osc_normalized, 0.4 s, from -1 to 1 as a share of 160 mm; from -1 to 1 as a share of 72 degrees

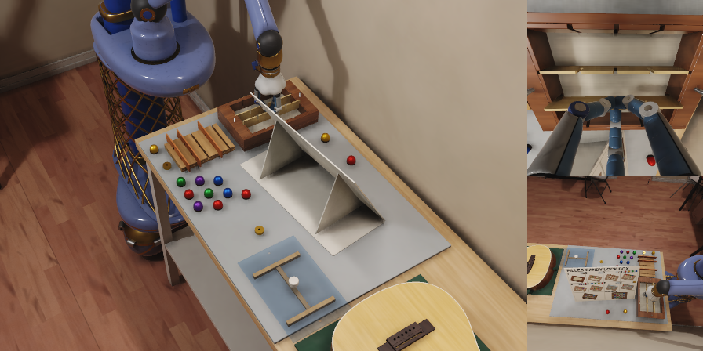R 464 192 73, 1 2 -100, 52 85 2, 0, tips 0 -6 145, 5 3 145, -9 6 146. Base. Camera 1757 -648 1441, -57 36 -73, 53 85 0

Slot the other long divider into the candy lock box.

[0.001, -0.001, -0.058, 0.000, 0.000, 0.000, 0.59, 0.000, 0.000, 0.000, 0.000, 0.000, 0.000, 0.000, 0.000, 0.000, 0.000, 0.000, 0.000]
